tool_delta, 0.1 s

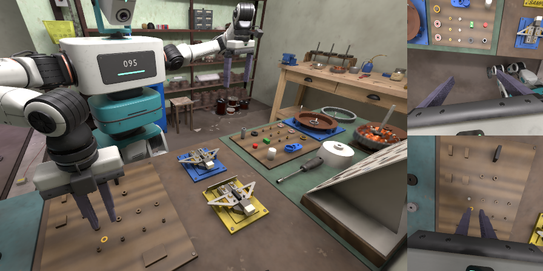R -215 380 262, 0 100 1, 87 0 49, 25. L 153 225 842, 0 100 0, -74 0 -68, 128. Base. Camera 444, 1 52 85, 100 -2 0

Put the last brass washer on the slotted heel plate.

R493488511501500500500 L500500500 B500500500
